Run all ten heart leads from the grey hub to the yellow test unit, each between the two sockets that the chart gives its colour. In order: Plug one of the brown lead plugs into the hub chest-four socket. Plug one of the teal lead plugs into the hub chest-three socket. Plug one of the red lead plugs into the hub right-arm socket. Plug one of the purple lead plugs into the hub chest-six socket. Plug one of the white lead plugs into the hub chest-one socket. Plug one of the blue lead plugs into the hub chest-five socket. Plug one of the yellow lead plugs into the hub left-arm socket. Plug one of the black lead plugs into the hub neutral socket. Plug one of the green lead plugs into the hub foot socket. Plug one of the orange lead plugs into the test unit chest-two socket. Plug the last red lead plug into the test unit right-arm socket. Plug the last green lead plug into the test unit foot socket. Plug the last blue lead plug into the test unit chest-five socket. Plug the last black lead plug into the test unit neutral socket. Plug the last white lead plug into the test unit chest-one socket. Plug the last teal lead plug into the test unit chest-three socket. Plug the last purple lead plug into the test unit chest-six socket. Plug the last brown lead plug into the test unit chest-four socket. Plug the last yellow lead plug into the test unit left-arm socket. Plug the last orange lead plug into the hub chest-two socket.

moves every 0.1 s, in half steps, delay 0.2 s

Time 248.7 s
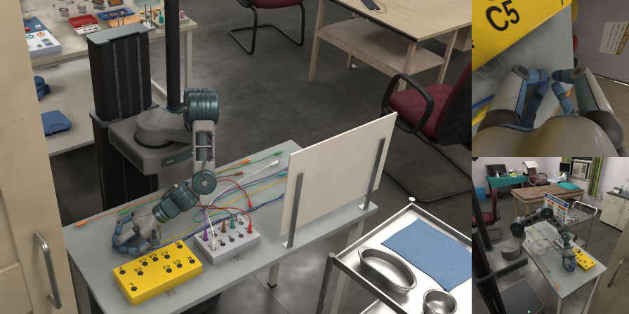C537 R426818554425564485441446560015t500482656i517500656m500516656r482500657e486725605

R500504500
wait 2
R500500500
R500496500
R500490500
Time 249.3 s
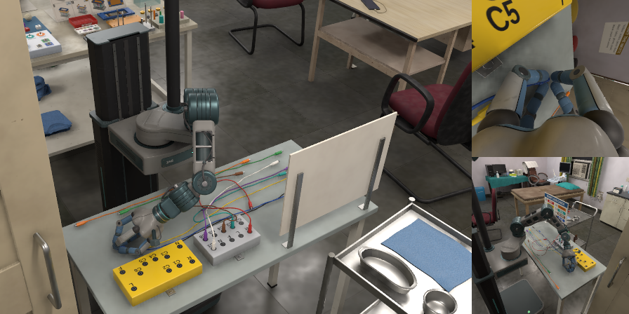C537 R426818554425564485441446560012t500483657i515500655m500514656r482500657e486725605

R500480500
R500470500
R500466500t500501500r501500500
R500476500t500499502i501500502m500502502r498500502
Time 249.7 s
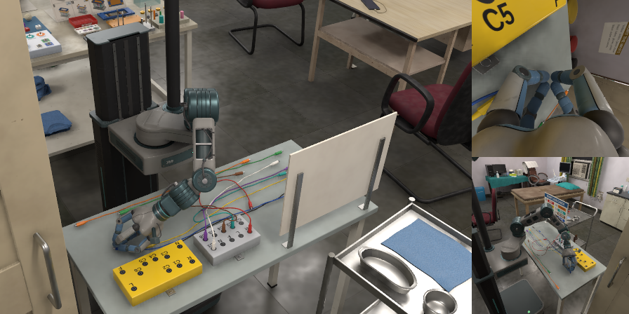C537 R426816554425564485441446560010t500485656i515500655m500514656r486500655e486724606

Rt500499500i499500500m500499500r500500501
Rt500499501i501500501m500502501r499500501
R498500501i501500501r499500501
Rm500502501r499500501
R506486504t500491500i509500501m500510501r491500501
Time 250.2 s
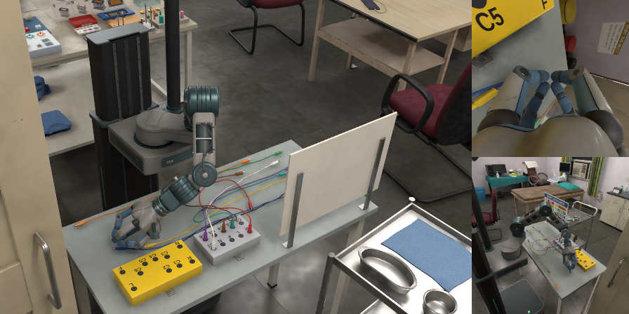C537 R426812554425564485441446560011t500484657i515500656m500514657r485500657e486721608

R520462512498500501500i509500500r491500500
R534458521
R541476529500502500500t500498500
R537494524
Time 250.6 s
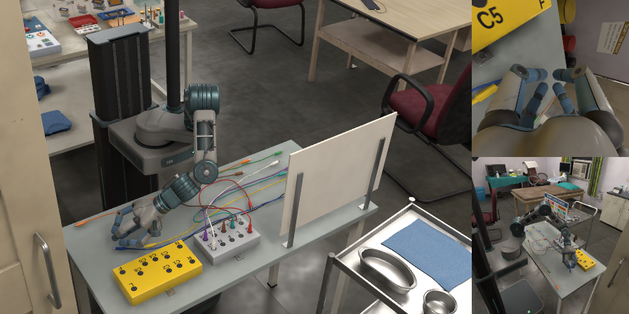C537 R428808555425564484441446560025t500477657i521500657m500522658r479500658e487718610

R522500513
R508500505
hold
R500500500
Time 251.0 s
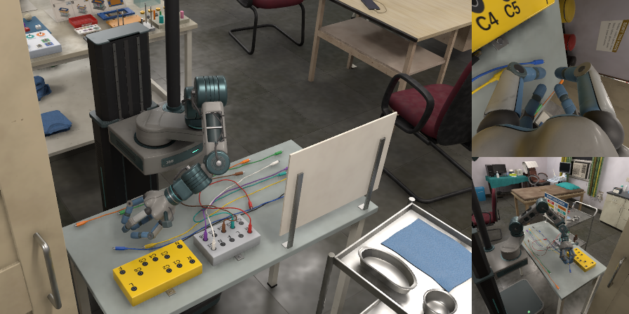C537 R435805560425564485442446561030t500475657i525500657m500525658r475500657e491716615

hold
hold
R486510492502498499500
R472520483502496499500
R460536475502494499500
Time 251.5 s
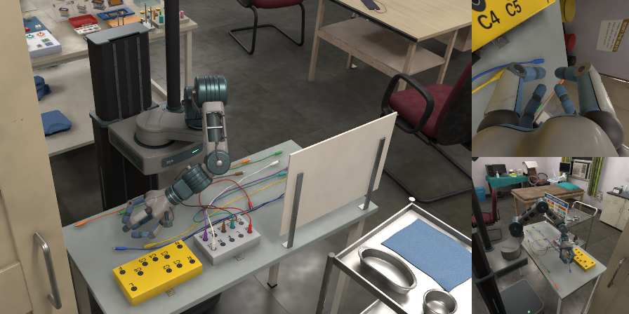C537 R435805560425564485442446561030t500475657i525500657m500525658r475500657e491716615

R460544475500492500500
R471544481500492500500
R483536489
R494524496
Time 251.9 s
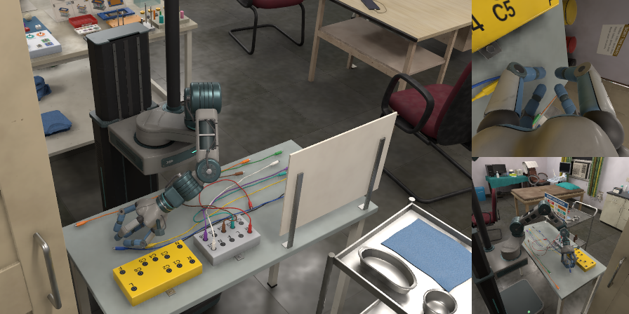C537 R428812555425564483439445558030t500475657i525500657m500525658r475500657e487719609

R498514501497498499500t500504500i496500500m500494499r505500500
R501508502
R500506500t500505500i496500500
Rt500505500i495500500m500496500r505500500
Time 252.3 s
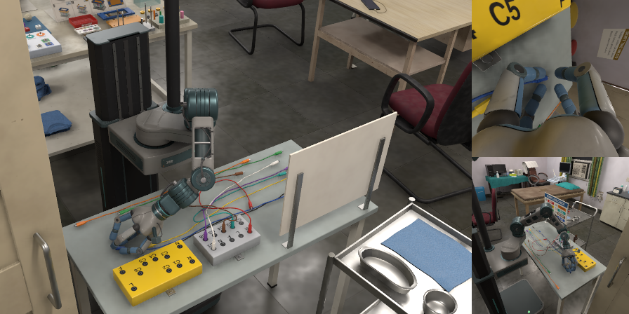C537 R426817554426564481438446557029t500476657i524500657m500524658r476500657e485723607

R500504500t500505500m500496500r502500500
R500506500t500502500i498500500m500499500
R500508500t500502498i497500498m500497498r504500498
hold
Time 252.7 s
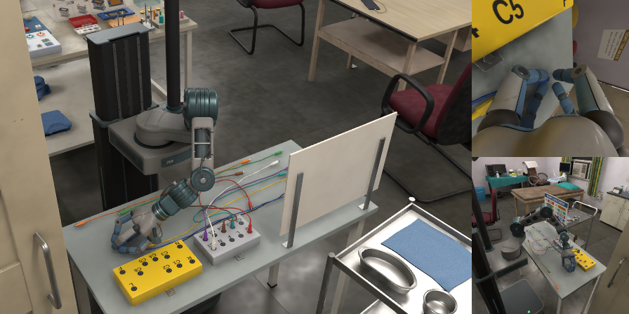C537 R426818554426564480438446557017t500481658i519500657m500518657r481500658e485723606

R500508500
hold
hold
R500502500
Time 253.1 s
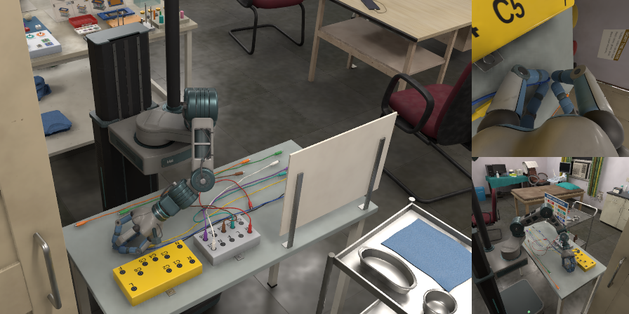C537 R426818554426564480438446557014t500482656i516500656m500515655r482500657e485723606

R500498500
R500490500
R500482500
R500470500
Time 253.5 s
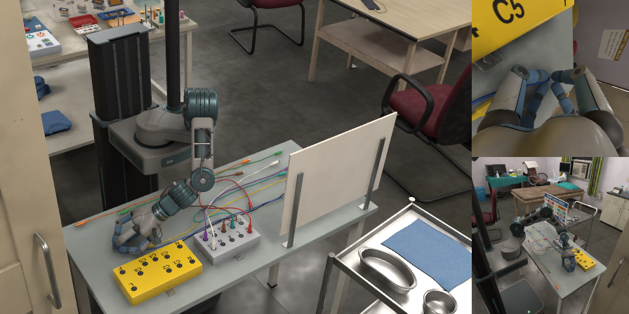C537 R426818554426565480438446557014t500482657i516500655m500515655r482500657e485723606

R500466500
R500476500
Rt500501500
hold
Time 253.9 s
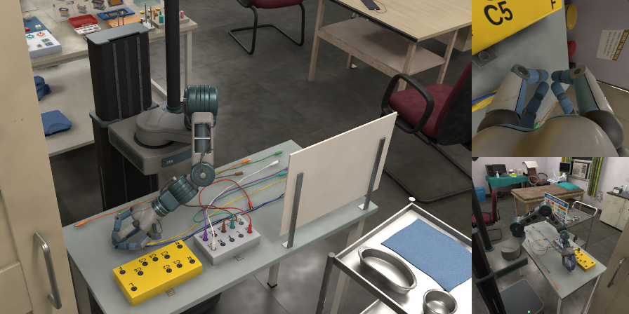C537 R426813554426565480438446557013t500483656i516500655m500515655r484500656e485720609

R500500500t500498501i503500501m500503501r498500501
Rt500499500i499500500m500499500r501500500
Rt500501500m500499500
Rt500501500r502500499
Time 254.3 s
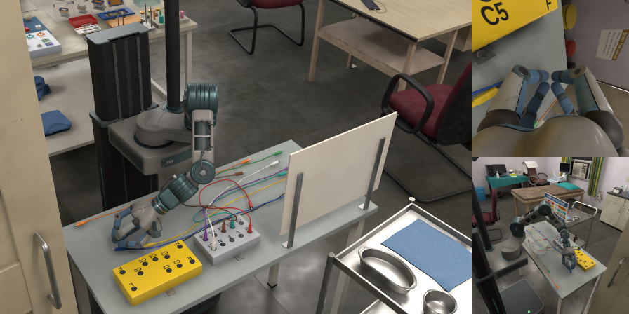C537 R426812554426565480438446557013t500483656i516500655m500515655r485500656e485719609

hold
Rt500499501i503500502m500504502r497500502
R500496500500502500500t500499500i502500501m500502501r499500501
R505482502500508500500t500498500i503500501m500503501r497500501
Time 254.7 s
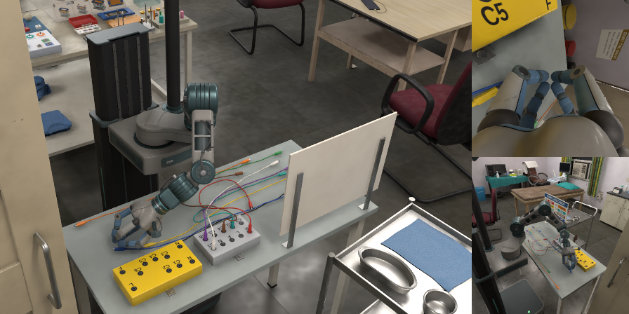C537 R426812554426565480438446557012t500483656i515500655m500514655r486500655e485719609

R515466505500516500500t500495501i505500501m500505501r495500501
R530462510500526500500t500494501i507500501m500507501r492500501
R541470512500530500500
R541488512501526502500
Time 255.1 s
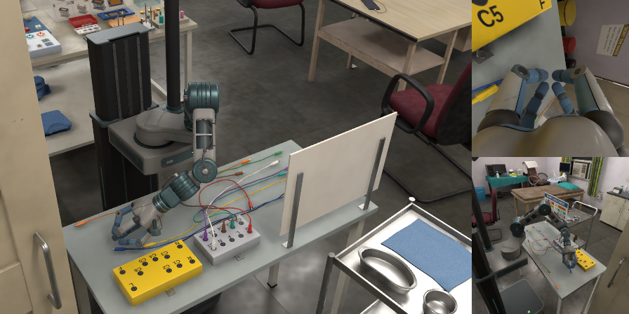C537 R427808555425565484441446560018t500481657i518500657m500518657r482500657e486718609

R530502512501518502500t500499500
R516506509
R508504503
hold
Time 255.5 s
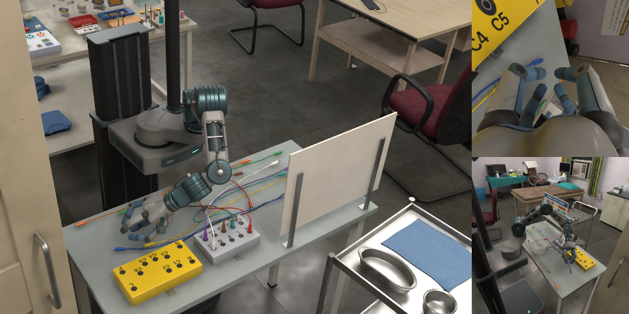C537 R435805557423564498452446569028t500476658i524500658m500524658r476500658e492720607

hold
R500500500500502500500
hold
hold
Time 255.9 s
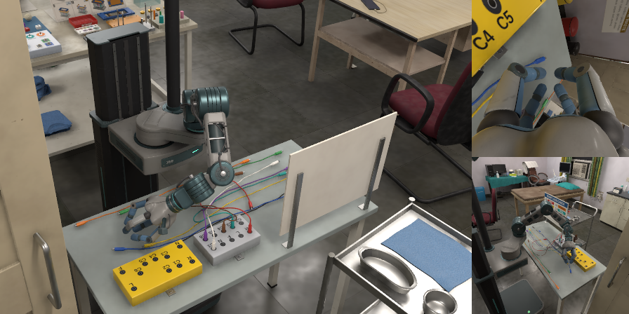C537 R436805558423564499453446570028t500476658i524500658m500524658r476500658e493721607

R484508493502498499500
R469518486502496499500
R456532480502494499500
R455542479500492500500
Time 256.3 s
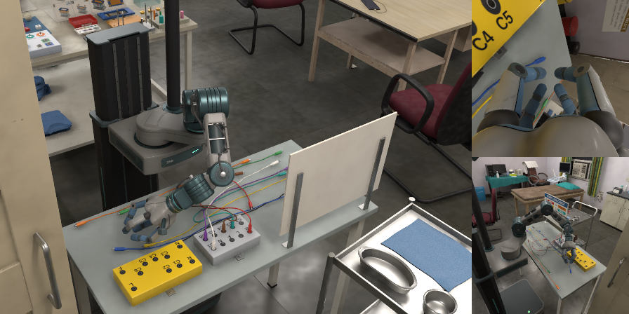C537 R435806558423564499453445570028t500476658i524500658m500524658r476500658e492721606

R465544486498494501500e481528484
R480538493497496499500
R495524498
R499512498500498500500t500505500i495500500m500495500r506500500
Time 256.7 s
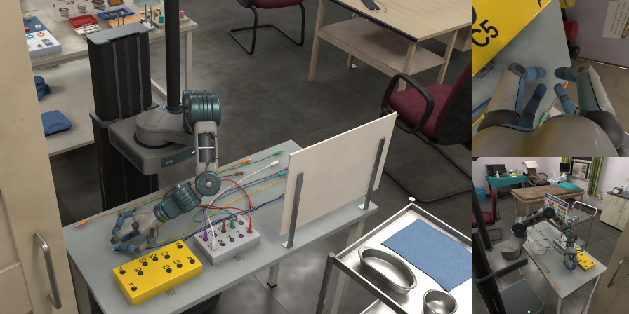C537 R426814554423564496451445567029t500476658i524500658m500524658r476500658e487726601

R500506500
R500504500t500505500i495500500m500495500r506500500
R500504500t500501499i499500499m500499499r502500499
R500506500t500504498i494500497m500494497r506500497
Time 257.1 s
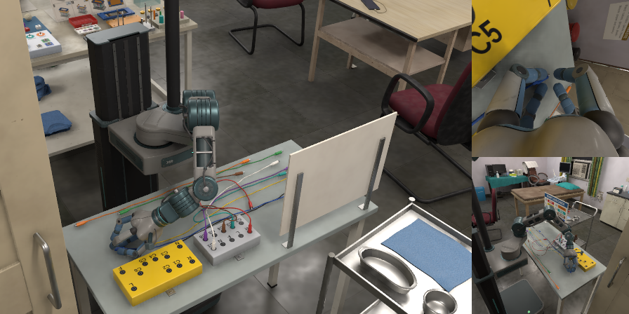C537 R426817553424564495450445567022t500480658i521500658m500521658r480500658e486728601

hold
R500504500i496500499m500496499
R500504500i498500500m500498500
R500504500t500503499i498500500m500498500r505500498
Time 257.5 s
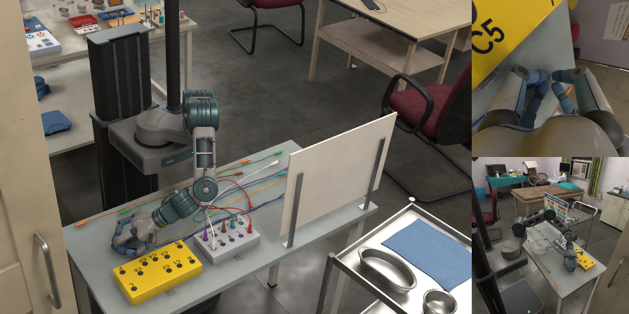C537 R426818553423564495450445567014t500482657i516500656m500515655r483500657e487728600

Rt500504499i497500499m500497499r506500498
R500504500r507500497
Rt500505498i497500498m500497498r507500497
Ri497500498m500497498r508500497
hold
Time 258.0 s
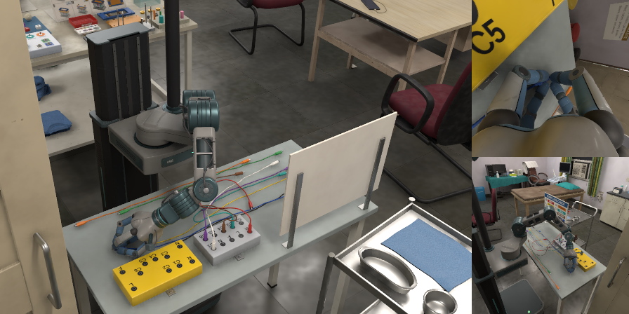C537 R426818553423564495450445567010t500483657i513500655m500512655r484500656e487728600

R500502500
R500500500
R500494500
R500484500
R498474501
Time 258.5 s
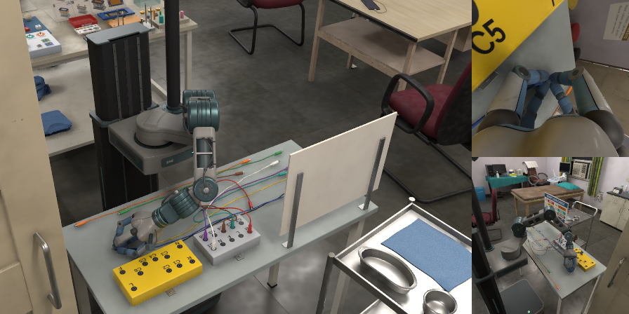C537 R426818553424564495450445567009t500483657i511500654m500511654r484500657e487728600

R498466501t500502499i499500500m500499500r504500498
R500470500
R500484500
Rt500500501i501500501m500501501r501500499
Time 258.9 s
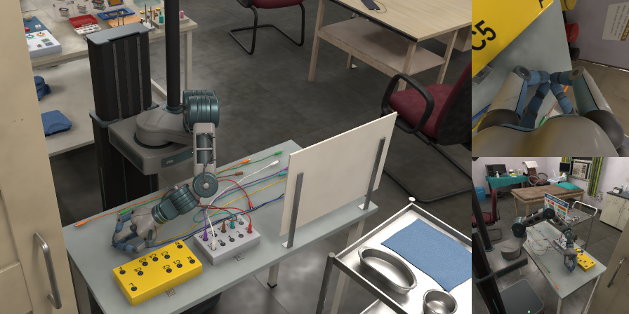C537 R426813553424564495450445567007t500485656i512500654m500511654r487500656e486725602

R500500500i502500501m500502501
hold
Rt500501499i499500500m500499500r501500500
Rt500499501i503500502m500503502r496500502
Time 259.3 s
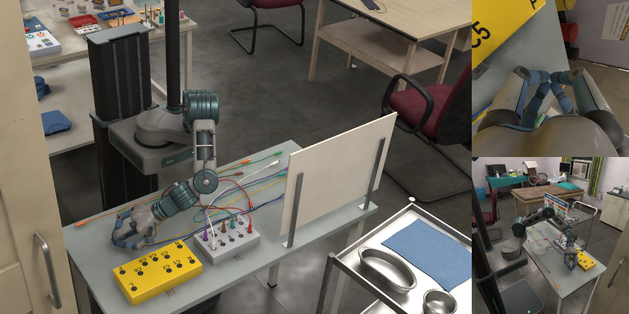C537 R426811553424564495450445567009t500485657i513500655m500513655r487500655e486724603

hold
Rr497500502
R506488504498500501500t500491500i509500501m500509501r491500501
R519464510t500492500
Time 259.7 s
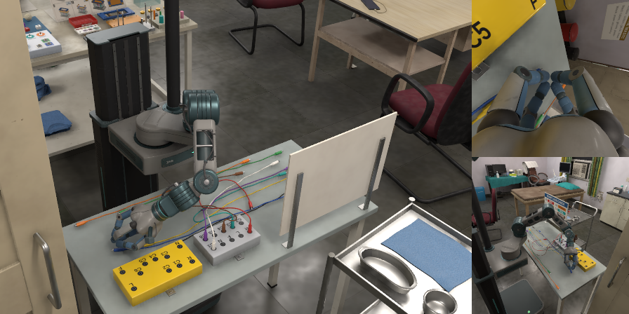C537 R426811553424564495450445567011t500484657i515500657m500515657r485500656e486724603

R534460517497498499500
R545478523500500500500
R539496519
R523502510
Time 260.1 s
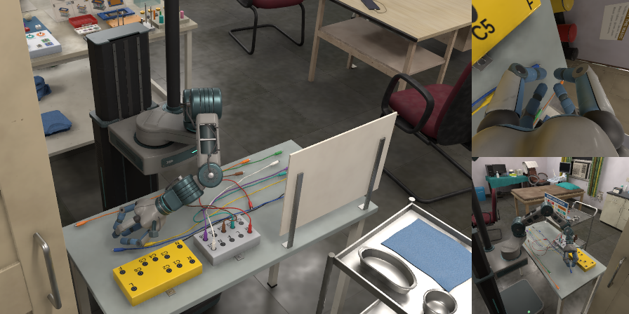C537 R430806555424564494449446567027t500477658i523500658m500523658r477500657e489720607

R508500503
hold
hold
hold
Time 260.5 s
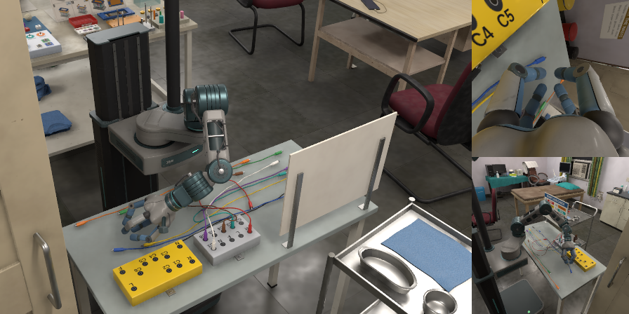C537 R435806558423564494450446567028t500476658i524500658m500524658r476500657e492720609

hold
R486508492500498500500
R473520485502496499500
R460534479501492497500
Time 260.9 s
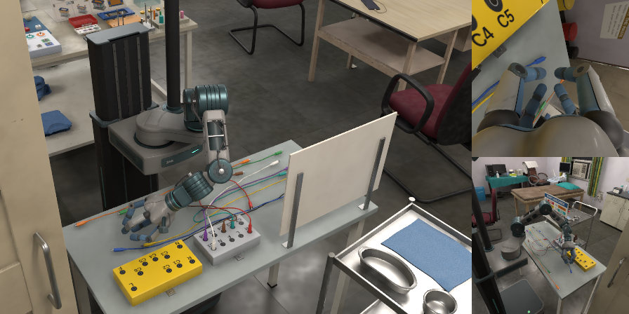C537 R435806558423564494450446567028t500476658i524500658m500524658r476500657e492720609

R459542477499488498500
R468542484498490501500
R483536489498494501500
R494524496
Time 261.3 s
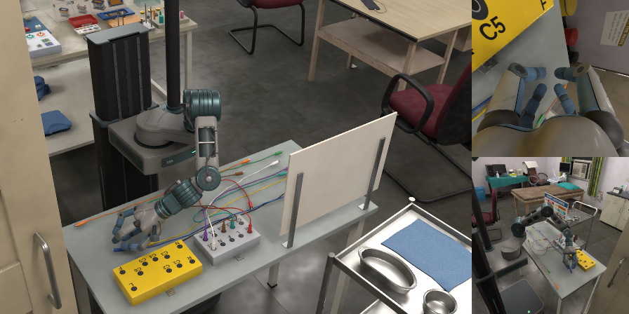C537 R427813553424564490446446564029t500476658i524500658m500524658r476500657e487722605

R497512499t500505500i494500500m500494500r505500500
R500508500
R500506500t500505500i494500500m500494500r505500500
R500506500t500501499i498500499m500497499r502500499
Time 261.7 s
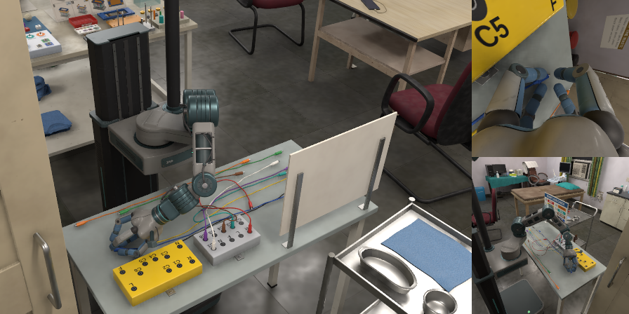C537 R426817552424564488445446564024t500479658i521500658m500521658r478500658e486726603

Rt500504499i494500498m500494498r505500498
R500504500r505500498
R500506500i496500498m500496498
Rt500503499i498500499
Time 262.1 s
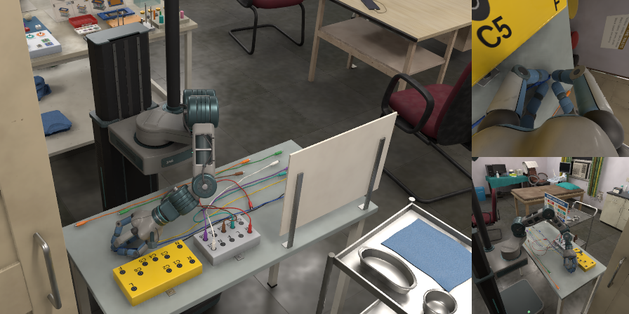C537 R426818552424564488445446564014t500482657i516500657m500515657r482500657e486726602

R500506500
Rm500499500r504500499
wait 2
R500502500502498499500
R500500500
R500500500
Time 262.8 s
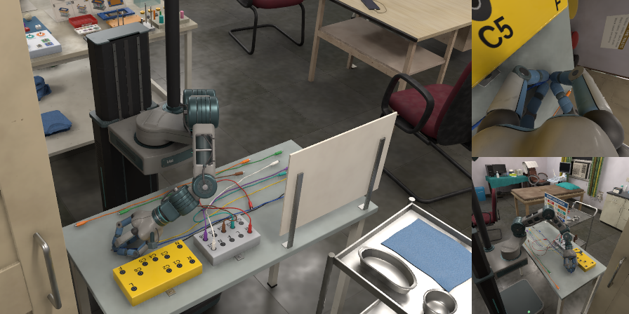C537 R426818552424564488445446564010t500483657i513500656m500513656r483500657e486726602

R500500500
hold
hold
R498496501
R498490501
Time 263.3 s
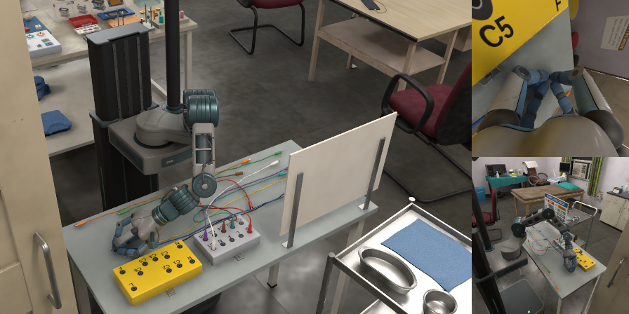C537 R426818552425565488444446563011t500483657i513500656m500512656r482500657e486726602

hold
R500496500t500502499i499500500
Rt500499501i503500502m500504502r499500501
hold
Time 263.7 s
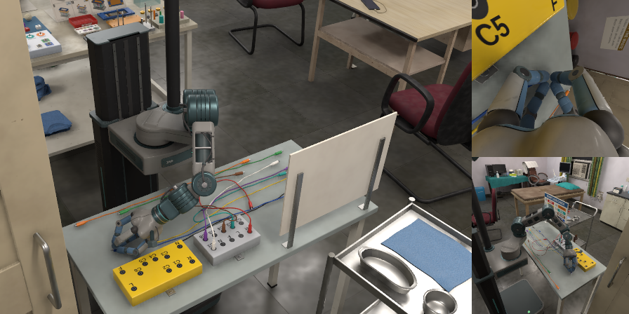C537 R426817553425565488444446563008t500485657i513500656m500512656r485500656e486725603

hold
hold
hold
hold
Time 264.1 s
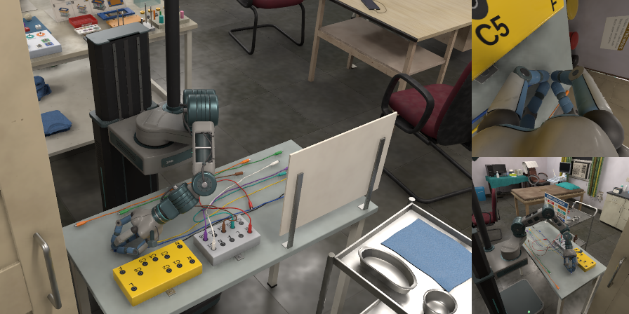C537 R426817553425564488444446563013t500484657i515500657m500516657r485500657e486725603

R503480503498500501500t500492500i509500500m500508500r491500500
R509460507
R523446515i507500500
R536446521
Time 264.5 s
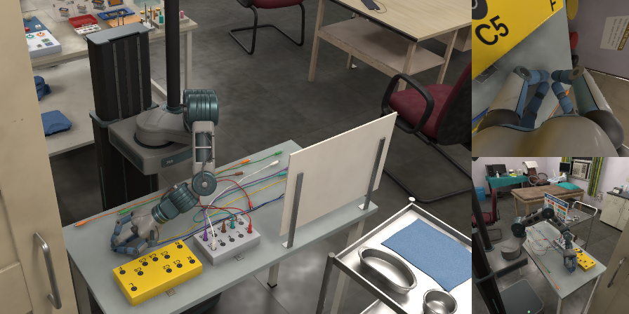C537 R426816553424564488444446563016t500482658i517500657m500518658r483500657e486724604

R536464521
R528488517502502499500
R515500511502502499500
hold
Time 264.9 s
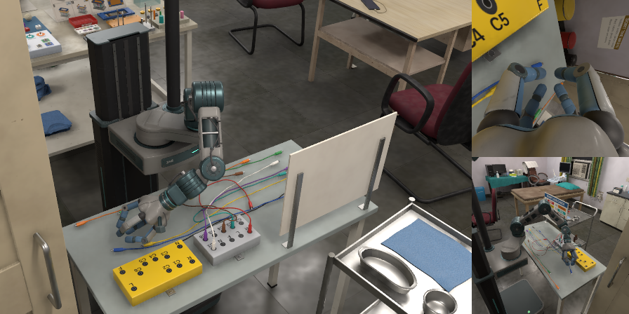C537 R432806556424564487444447563029t500476658i524500657m500524658r476500657e490718611

R503500501
hold
hold
hold
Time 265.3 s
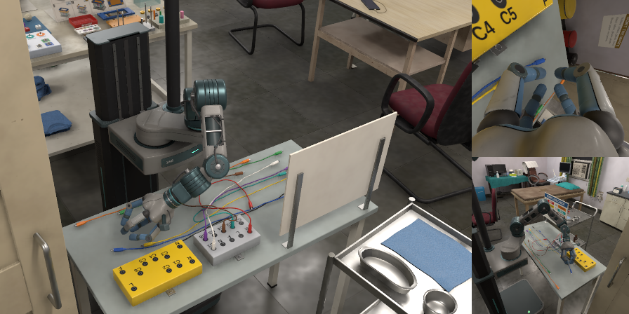C537 R434805558425565488444446563029t500476658i524500657m500524658r476500657e491717612

R486508492502500495500
R472518483504500488500
R457532478507500478500
R456542476504500473500
